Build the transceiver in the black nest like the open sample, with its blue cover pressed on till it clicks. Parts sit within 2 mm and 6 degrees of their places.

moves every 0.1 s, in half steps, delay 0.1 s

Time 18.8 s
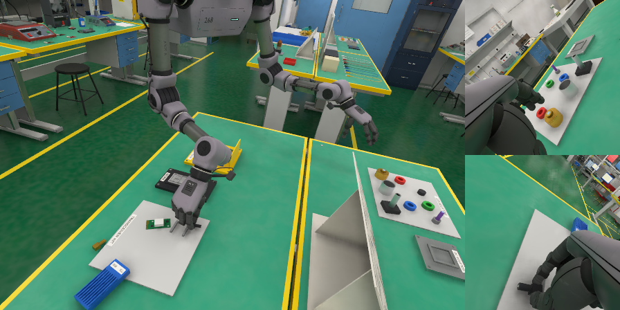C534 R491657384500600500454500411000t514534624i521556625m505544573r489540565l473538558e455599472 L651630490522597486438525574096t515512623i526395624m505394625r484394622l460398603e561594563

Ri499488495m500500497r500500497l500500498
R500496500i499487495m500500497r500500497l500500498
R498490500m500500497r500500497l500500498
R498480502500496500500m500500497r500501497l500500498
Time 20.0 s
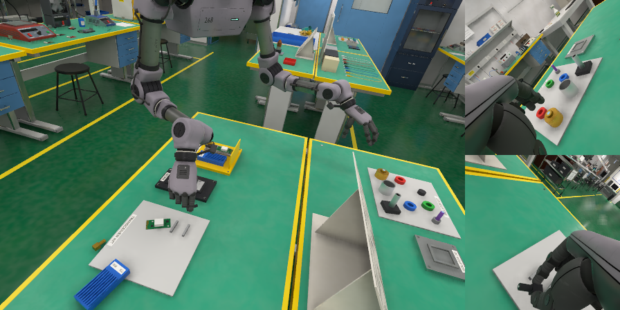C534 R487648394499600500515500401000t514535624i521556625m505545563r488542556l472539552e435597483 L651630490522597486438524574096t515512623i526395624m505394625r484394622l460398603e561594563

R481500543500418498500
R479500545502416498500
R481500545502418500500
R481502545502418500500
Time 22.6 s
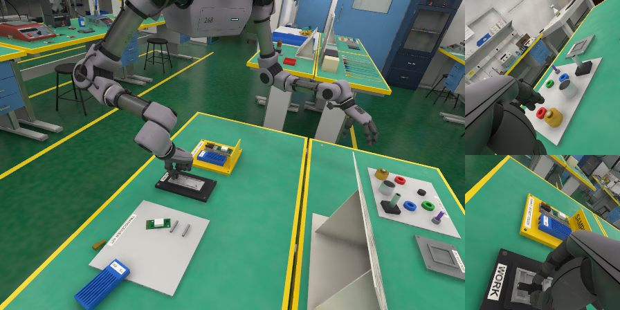C534 R473650431500600500559500580000t515535624i521556625m505545563r488543555l472540551e402582460 L651630490522597486438525574096t515512623i526395624m505394625r484394622l460398603e561594563

R502510500
R500508500
R500506500
R500506500
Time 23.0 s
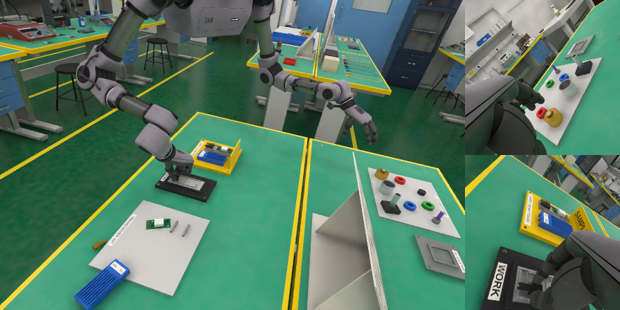C534 R473652431500600500561500579000t515535624i521556625m505545563r488543555l472540551e404583462 L651630490522597486438525574096t515512623i526395624m505394625r484394622l460398603e561594563

R500506500
R500504500
hold
hold
Rt502507498i500494498
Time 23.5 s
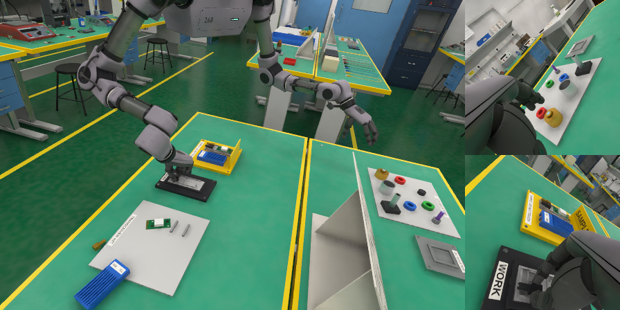C534 R473653431500600500561499579000t515535624i521556625m505545563r488543555l472540551e404584462 L651630490522597486438525574096t515512623i526395624m505394625r484394622l460398603e561594563

R500502500t500501500i500501500
Rt500499500
R500500500i500501500
Rt500499500i500501500
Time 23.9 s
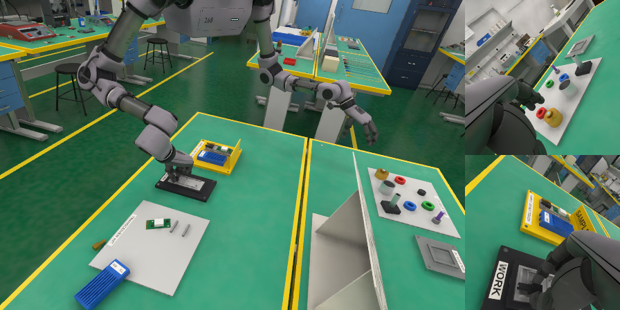C534 R473653431500600500561500579003t514533625i521556625m505545563r488543555l472540551e404584462 L651630490522597486438525574096t515512623i526395624m505394625r484394622l460398603e561594563

R500498500i500502500
R500496500t501495500i501505500m500500501
R500492500t501492500i501509500m500499505r500498505l500499504
R500484500t500491500i501510500m500500506r500499505l501497505
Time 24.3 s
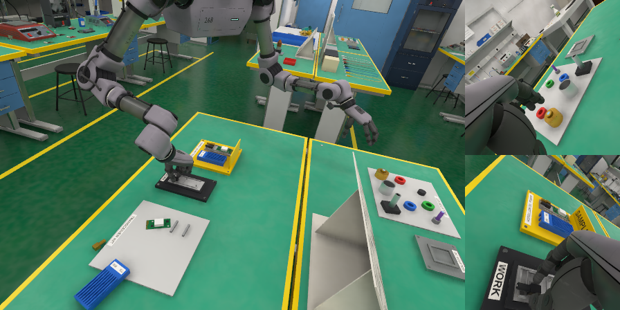C534 R473653431500600500561500579007t515530625i522560626m505545563r488543556l472540551e404583462 L651630490522597486438525574096t515512623i526395624m505394625r484394622l460398603e561594563

R500478496500506500500t500495500m500500506r500499505l501498506
R499478488500518500500m500500506r500499505l500499504
R495480478500534500500m500499505r500499505l500500503
R494486466500552500500r500499504l500500502
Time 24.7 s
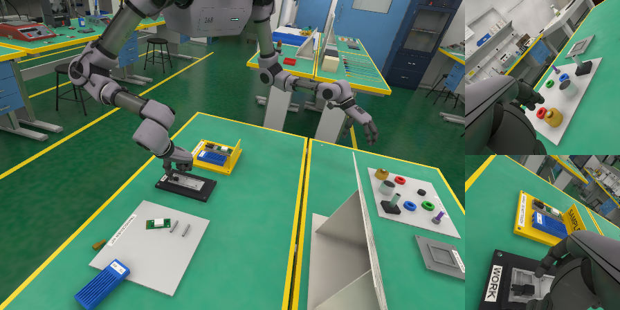C534 R473648429500600500568500574018t515524625i522569626m505544572r489541563l473538558e400580459 L651630490522597486438525574096t515512623i526395624m505394625r484394622l460398603e561594563

R494492454500568500500
R494498448500578500500m500500501
R494500448498580498500
R494500450498580498500
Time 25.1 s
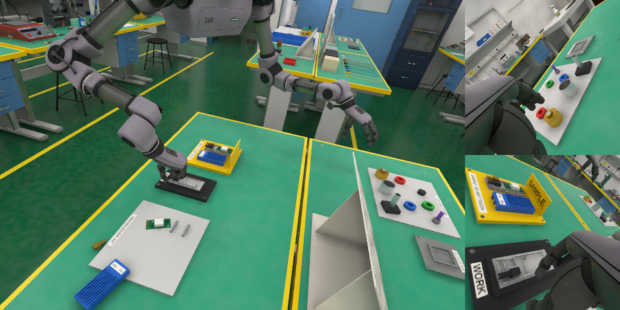C534 R471647420499600501595501532018t515523625i522569626m505543574r489540566l473538559e390569453 L651630490522597486438525574096t515512623i526395624m505394625r484394622l460398603e561594563

R494500450498580498500
R494502448498580500500
R494502448498582500500
R493502446498582500500
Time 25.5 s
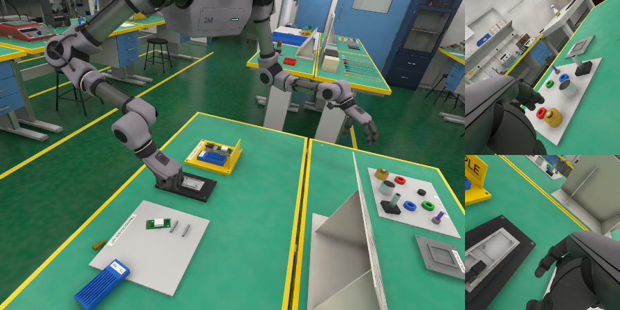C534 R470647409500600501597501475018t515523625i522569626m505543574r489540566l473538559e387567458 L651630490522597486438525574096t515512623i526395624m505394625r484394622l460398603e561594563

R493500446498582500500
R493502446498582500500
R494502448496582500500
R494502448496584502500
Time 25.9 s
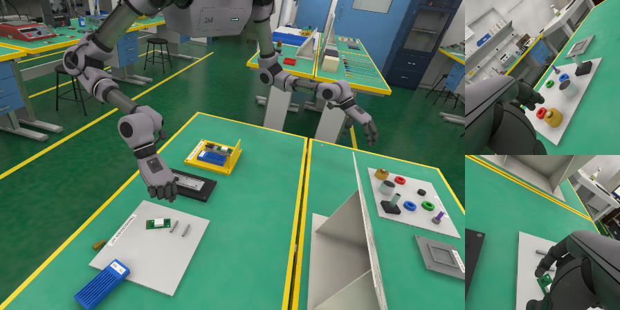C534 R468647398501600501567500425018t515523625i522569626m505543574r489540566l473538559e393575468 L651630490522597486438525574096t515512623i526395624m505394625r484394622l460398603e561594563

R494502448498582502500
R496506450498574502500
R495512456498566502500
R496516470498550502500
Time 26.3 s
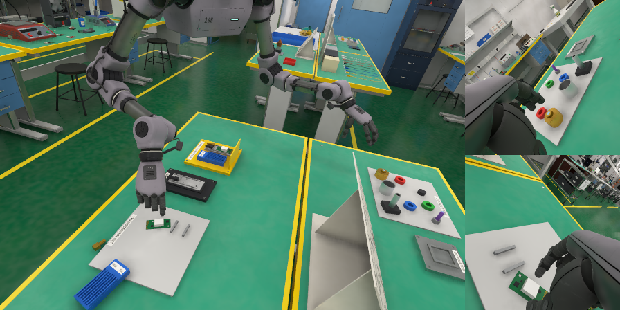C534 R467648387501600501517500401018t515523625i522569626m505543574r489540566l473538559e406585471 L651630490522597486438525574096t515512623i526395624m505394625r484394622l460398603e561594563

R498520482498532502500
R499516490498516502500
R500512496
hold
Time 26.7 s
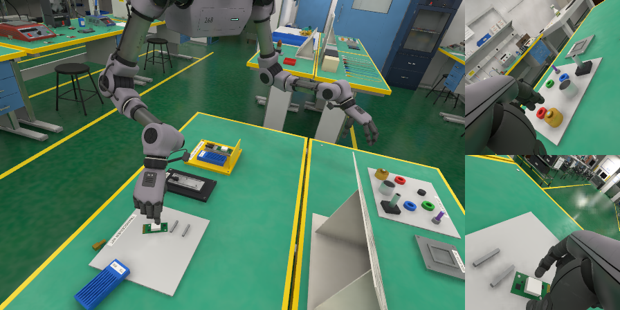C534 R467651384500600500497500400018t515523625i522569626m505543574r489540566l473538559e415591471 L651630490522597486438525574096t515512623i526395624m505394625r484394622l460398603e561594563

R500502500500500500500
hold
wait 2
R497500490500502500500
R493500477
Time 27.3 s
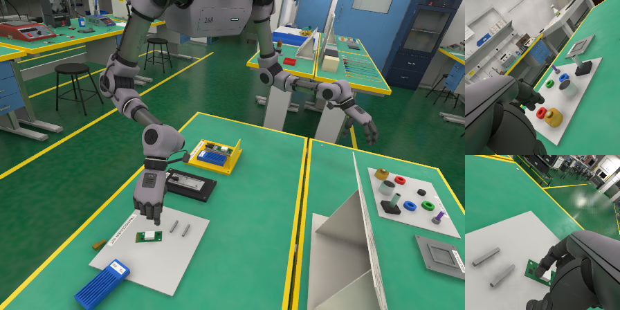C534 R467651384500600500496500400018t515523625i522569626m505543574r489540566l473538559e416591471 L651630490522597486438525574096t515512623i526395624m505394625r484394622l460398603e561594563

R487498457500504500500
R483498446500506500500
R484498454500506500500
R490500469
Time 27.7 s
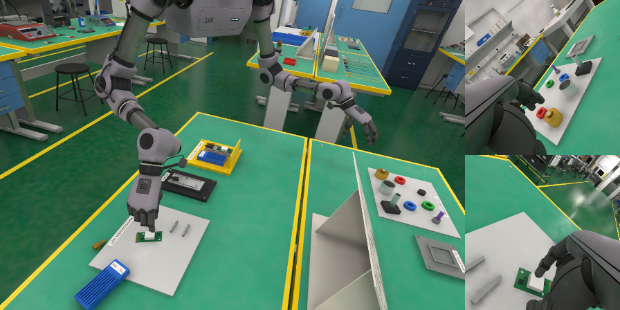C534 R464651376500600500493500400018t515523625i522569626m505543574r489540566l473538559e415590464 L651630490522597486438525574096t515512623i526395624m505394625r484394622l460398603e561594563

R494500487500502500500
R500500496
hold
hold
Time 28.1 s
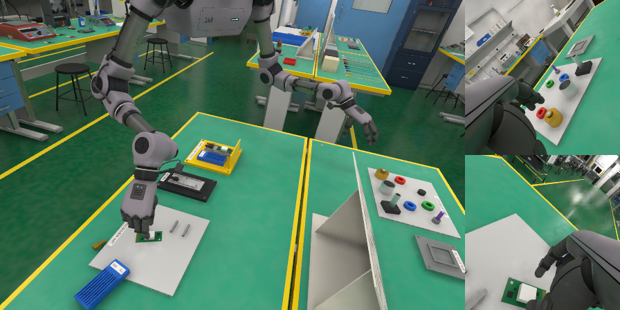C534 R463651372500600500491500400018t515523625i522569626m505543574r489540566l473538559e414589460 L651630490522597486438525574096t515512623i526395624m505394625r484394622l460398603e561594563

hold
R500510500
R500520500
R500522502
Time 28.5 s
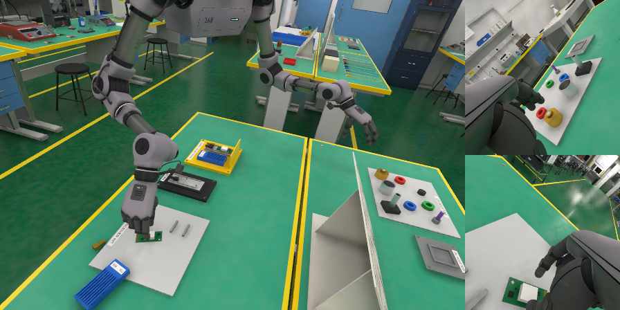C534 R463653372500600500491500400018t515523625i522569626m505543574r489540566l473538559e415590460 L651630490522597486438525574096t515512623i526395624m505394625r484394622l460398603e561594563

R500520502
R500516500
R500512500
hold
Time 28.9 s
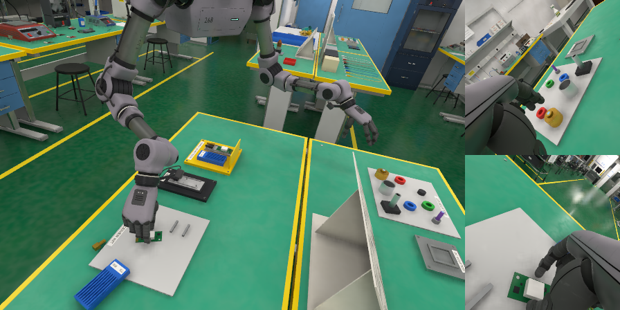C534 R463656372500600500491500400018t515523625i522569626m505543574r489540566l473538559e417591461 L651630490522597486438525574096t515512623i526395624m505394625r484394622l460398603e561594563

hold
hold
Rt500504500i500497500
Rt500508500i499493500
Rt500511500i499490500
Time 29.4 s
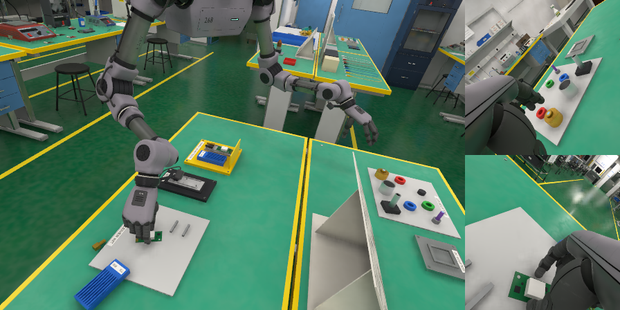C534 R463657372500600500491500400015t515525625i522568626m505543574r489540566l473538559e417591461 L651630490522597486438525574096t515512623i526395624m505394625r484394622l460398603e561594563

Rt500505500i500495500
Rt500501499
Rt501506498i500494498m500500499
Rt501511496i499489496m500500497r500500497l500500497
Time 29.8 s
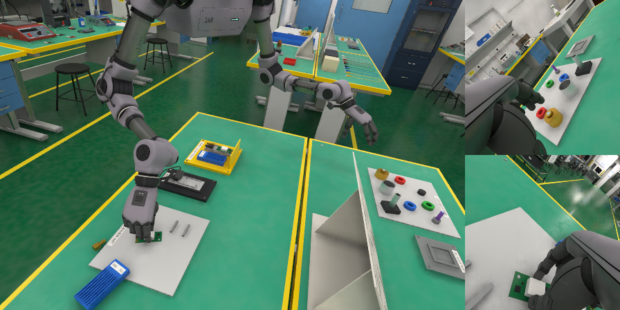C534 R463657372500600500491500400009t515529625i522563626m505543574r489540566l473538559e417591461 L651630490522597486438525574096t515512623i526395624m505394625r484394622l460398603e561594563

Rt502514496i499487495
R500498500m500500497r500500497
R500492500i499487496m500500497r500500497l500500498
R500480502500496500500m500500497l500500498
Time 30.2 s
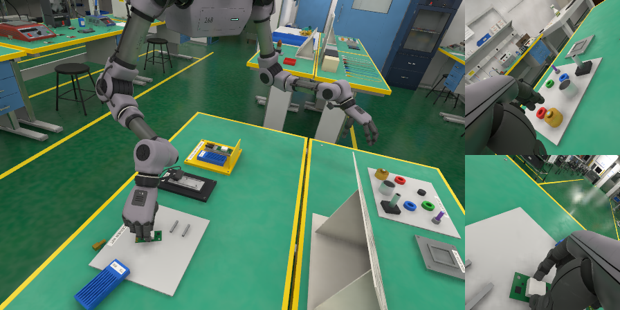C534 R463657372500600500491500400007t514531624i522562625m505543571r489540563l473538556e417591461 L651630490522597486438525574096t515512623i526395624m505394625r484394622l460398603e561594563

R503468508500490500500m500500497r500500497l500500498
R508462517500476500500
R514460533500456500500m500500497r500501497l500501498
R518468544500440500500
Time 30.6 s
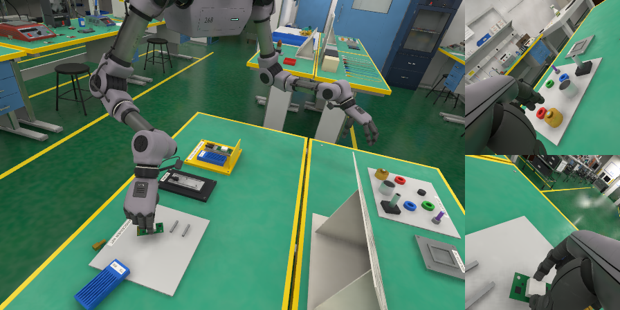C534 R464650374500600500504500400007t514531624i522562626m505544567r489540559l473538554e412589461 L651630490522597486438525574096t515512623i526395624m505394625r484394622l460398603e561594563

R521480554500426500500m500500497r500501498l500501498
R523492558502420500500
R525496559502418498500m500501498r500501499l500501499
R525498559502420498500
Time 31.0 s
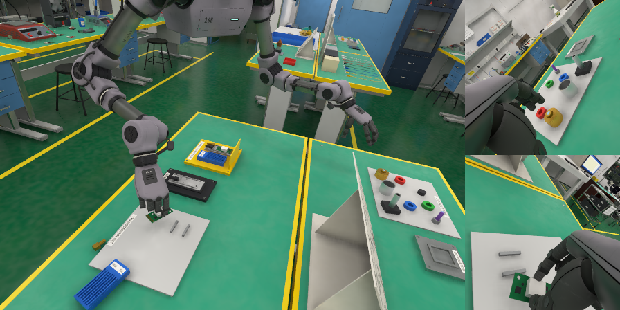C534 R469646386499600500555500416007t514531624i522562626m505544564r488542557l473539552e400581463 L651630490522597486438524574096t515512623i526395624m505394625r484394622l460398603e561594563

R523500560502420498500
R525500559502418498500
R526500561502416500500
R525498559502420500500
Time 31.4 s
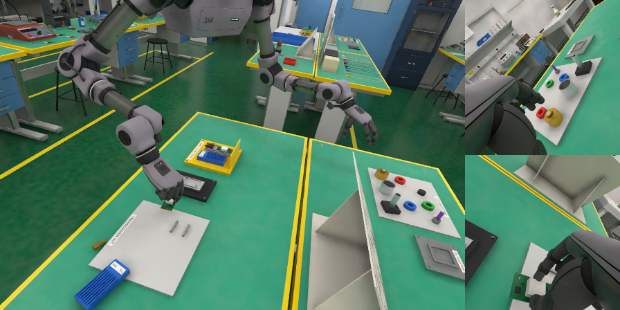C534 R474646397500600499589500455007t514531624i522562626m505545563r488542556l472540551e394574459 L651630490522597486438524574096t515512623i526395624m505394625r484394622l460398603e561594563

R525498559502420498500
R525500559502418500500
R525500559502416500500
R527500559504418500500
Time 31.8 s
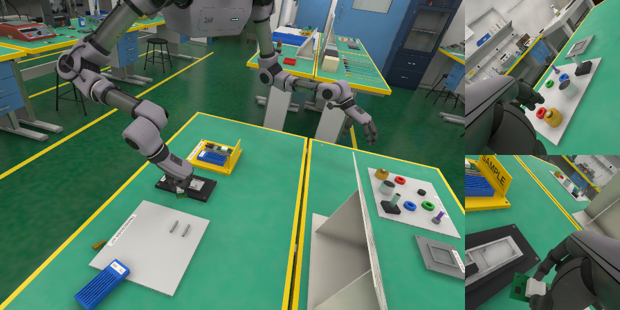C534 R479646411499600499598501519007t514531624i522562626m505545563r488542556l472540551e395575454 L651630490522597487438524574096t515512623i526395624m505394625r484394622l460398603e561594563

R525500559504418500500
R525502557502422500500
R525506553502428500500
R520510544502442502500
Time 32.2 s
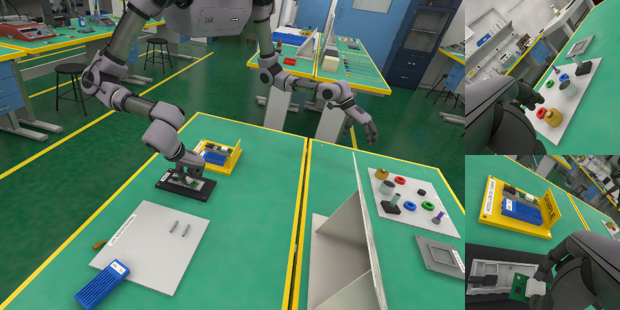C534 R485646423501600499572500570007t514531624i522562626m505545563r488542556l472540551e408586458 L651630490522597487438525574096t515512623i526395624m505394625r484394622l460398603e560594563

R514514531502458502500t504513496i499487495r500501499l500501499
R508514515502476502500
R503510506
R500506500500498502500
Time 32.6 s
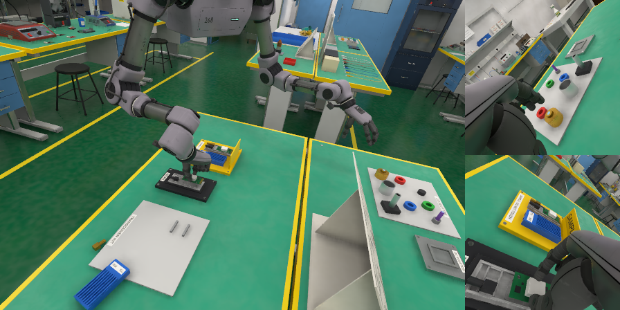C534 R487649429501600500551499586007t515531624i522562625m505545563r488543555l472540551e423593464 L651630490522597487438525574096t515512623i526395624m505394625r484394622l460398603e561594563

hold
hold
hold
R500504500502500500500
R500506500504502498500
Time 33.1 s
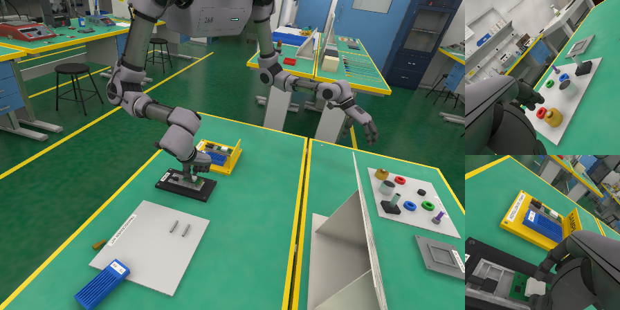C534 R487650429500600500551500586007t515531624i522562625m505545563r488543555l472540551e424594464 L651630490522597486438525574096t515512623i526395624m505394625r484394622l460398603e561594563

R500508500504502498500
R500510500
R500510502502500500500
R500508502
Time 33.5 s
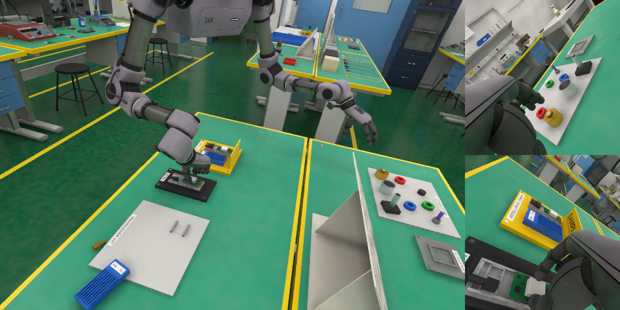C534 R487651429501600502551497586007t515531624i522562625m505545563r488543555l472540551e424594464 L651630490522597486438525574096t515512623i526395624m505394625r484394622l460398603e561594563

R500508500
R500508500
R500506500
R500504500
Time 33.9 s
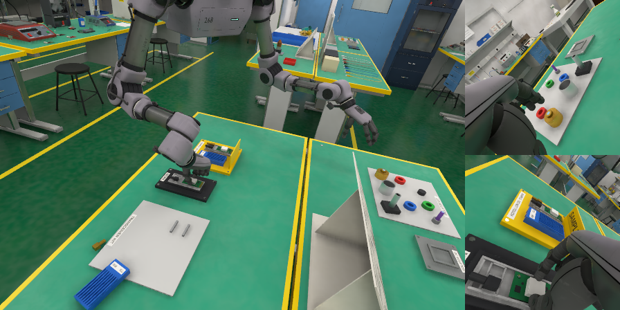C534 R487653429501600503552497586007t515531624i522562625m505545563r488543555l472540551e424594464 L651630490522597486438525574096t515512623i526395624m505394625r484394622l460398603e561594563

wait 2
Rt501506499i499493498
Rt500501500i500500501
R500500500t500499500i500501500
hold
R498500500t500498500i500501500
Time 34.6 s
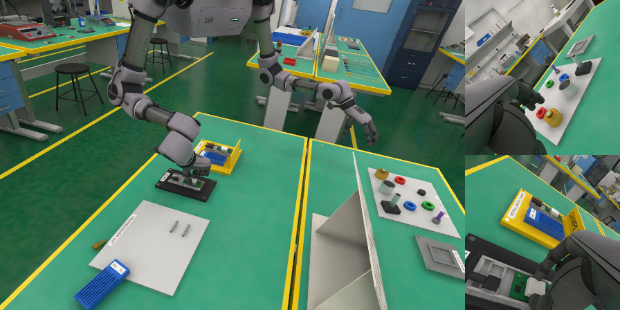C534 R487653429501600503551497586007t515531624i522562626m505545563r488543555l472540551e425594464 L651630490522597486438525574096t515512623i526395624m505394625r484394622l460398603e561594563

R498498500i500502500
R500496500t500494500i500506500m500500501r500500501
R500492500t500489500i501510499m500499505r500498505l500499504
R500486498500502500500t500488500i501510500m500498507r500499505
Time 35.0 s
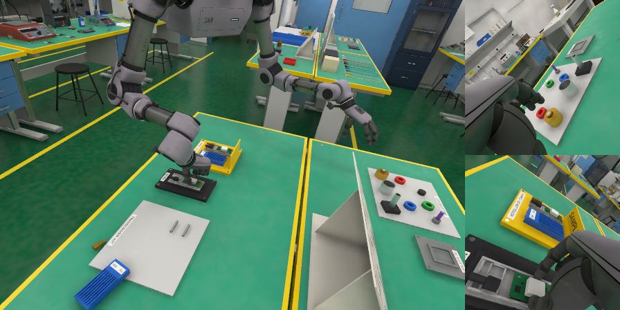C534 R487653429501600503551497586012t515528624i522566626m505545563r488543556l472540551e424594464 L651630490522597486438525574096t515512623i526395624m505394625r484394622l460398603e561594563

R495480495500506500500t500493500m500499507r500499505l500499504
R488478485500520500500i500502500m500500506r500499505l500499504
R478478472500536500500r500499505l500499504
R467486458498554500500r500499504l500499504
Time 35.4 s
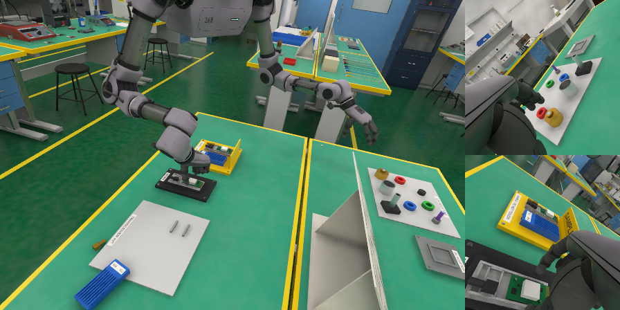C534 R486649428501600503557497582026t515518624i523575626m505543572r488541562l473539556e419592461 L651630490522597486438525574096t515512623i526395624m505394625r484394622l460398603e561594563

R459492447498570500500r500499502l500499502
R455498443498578500500m500500501l500499501
R452498441498582498500
R452500441498582498500
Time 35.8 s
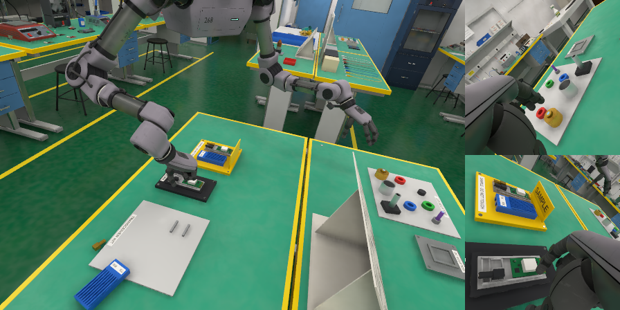C534 R479647419501600502584499554026t515518624i523575625m505543574r489540566l473538559e398577452 L651630490522597486438524574096t515512623i526395624m505394625r484394622l460398603e561594563

R452500437496584499500
R454502437496584500500
R454500441496582500500
R452500441494582499500
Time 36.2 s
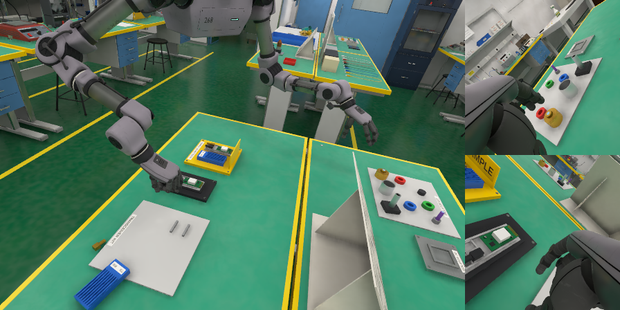C534 R468647405501600500599499489026t515518624i523575625m505543574r489540566l473537559e386562450 L651630490522597486438525574096t515512623i526395624m505394625r484394622l460398603e561594563

R452500441494580499500
R452502441494582501500
R454502439494582501500
R454502439492584501500
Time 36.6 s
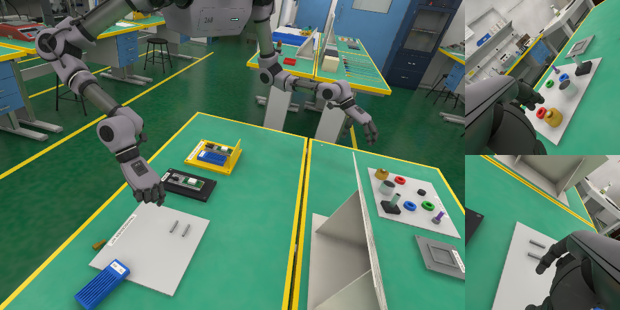C534 R458646393500600498577499436026t515518624i523575625m505543574r489540566l473537559e384562456 L651630490522597486438525574096t515512623i526395624m505394625r484394622l460398603e561594563

R454502439492584501500
R456502439492582501500
R454500439494582501500
R452500437494584501500
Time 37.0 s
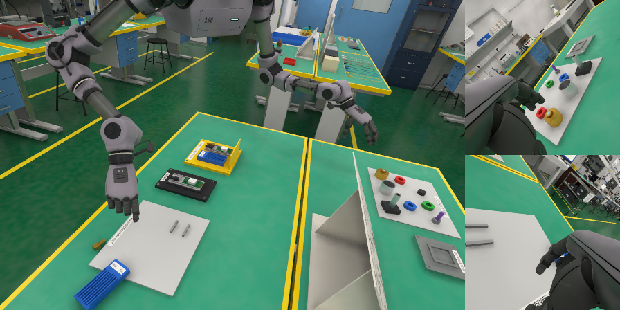C534 R449647380498600495527496404026t515518624i523575625m505543574r489540566l473537559e388568458 L651630490522597486438525574096t515512623i526395624m505394625r484394622l460398603e561594563

R452500439492582501500
R454502439492584501500
R454502441494582501500
R457506443494578501500
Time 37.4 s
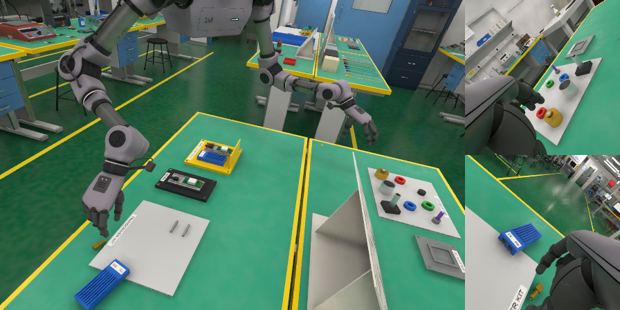C534 R438647367495600493468492406026t515518624i523575625m505543574r489540566l473537559e397577454 L651630490522597486438525574096t515512623i526395624m505394625r484394622l460398603e561594563

R462512450494568501500
R474518465496552500500
R483520478498532502500
R491518489500516502500
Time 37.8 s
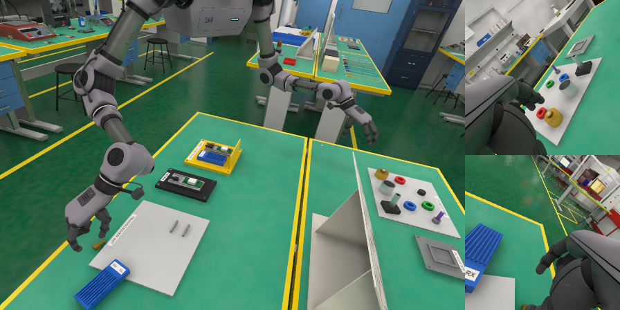C534 R430649357493600493428490432026t515518624i523575625m505543574r489540566l473537559e410583446 L651630490522597486438525574096t515512623i526395624m505394625r484394622l460398603e560594563

R498512498
R500506500
hold
hold
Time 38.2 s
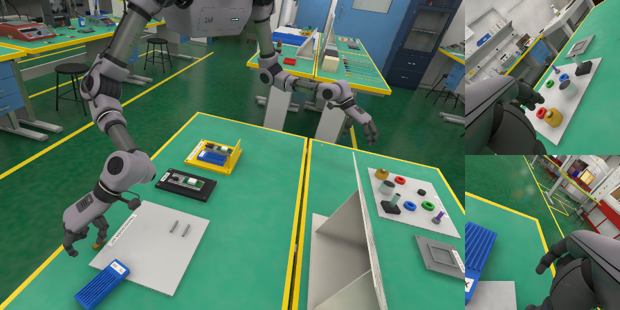C534 R429652355492599494423490437026t515518624i523575625m505543574r489540566l473537559e414585444 L651630490522597486438525574096t515512623i526395624m505394625r484394622l460398603e561594563

hold
hold
R500508502
R500518502
R500520502
